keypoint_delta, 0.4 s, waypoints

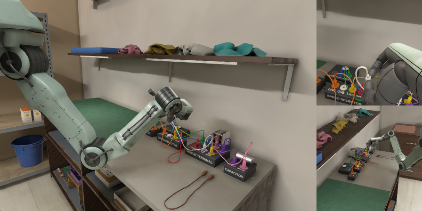R 89 282 867, -13 81 57, 76 -29 58, 0, tips 23 42 129, 24 68 131, 8 54 75, -14 52 67. Base. Camera 468, 1 25 97, 100 -3 0

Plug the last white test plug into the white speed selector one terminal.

R535518596429481478421485487t503516492i503486493m500499500r500499500
